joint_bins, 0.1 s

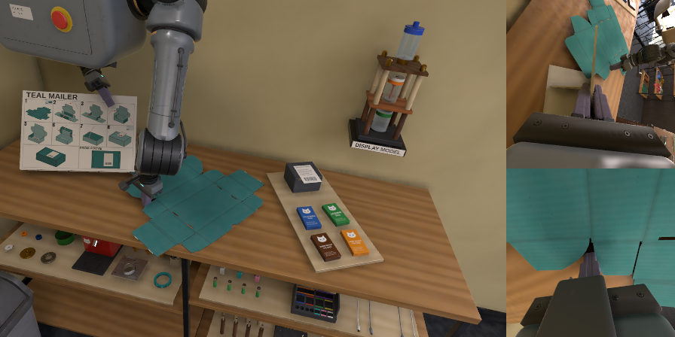R joints -35 8 -31 93 7 -50 42, 118 -65 14, 7 17 -98, -31 -93 -19, 0. L joints 38 53 -63 89 -69 18 -132, 362 209 243, -26 -67 -70, -83 -22 52, 10. Torso joints 681. Base. Camera -681 -597 836, 81 16 -57, 26 -96 10

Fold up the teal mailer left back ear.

128 128 128 128 128 128 128 0 128 128 128 128 128 128 128 0 128 128 128 128
